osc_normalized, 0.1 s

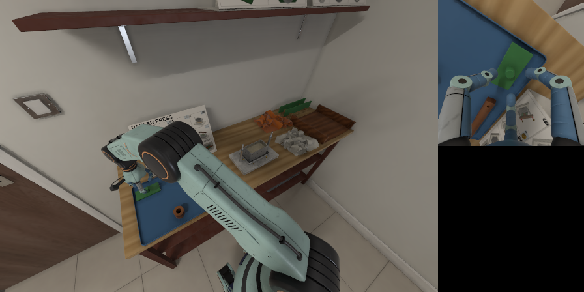R 540 307 72, 0 1 -100, 100 0 0, 56, tips 0 -34 147, 32 18 147, -32 18 147. Base. Camera 42 169 712, 61 -35 -71, -50 -86 0

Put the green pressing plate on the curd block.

[-0.002, -0.005, -0.009, 0.000, 0.000, 0.000, 0.52, 0.000, 0.026, 0.000, -0.017, -0.010, 0.000, 0.018, -0.010, 0.000, 0.000, 0.000, 0.000]
